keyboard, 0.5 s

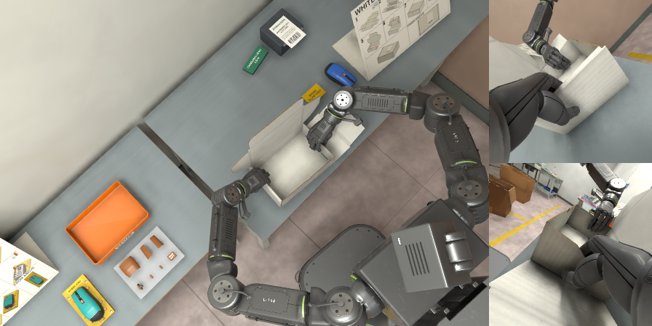R 163 1514 477, -2 96 -29, -76 -21 -62, 1, tips 13 33 103, 16 46 105, 3 46 105, -10 42 101, -23 51 92. L -38 1496 348, 13 98 17, -77 21 -60, 3, tips 15 -34 102, 20 -50 105, 4 -50 104, -10 -51 101, -22 -52 92. Base. Camera 1540, -6 96 27, 100 7 0

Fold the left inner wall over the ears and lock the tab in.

R> d1 r24 s1 k1 l1 z26 thumb 0 -15 2 index 1 15 0 middle 0 14 0 ring 0 16 0 little 0 11 0 L> d1 w2 k2 e3 j3 x3 index 0 1 0
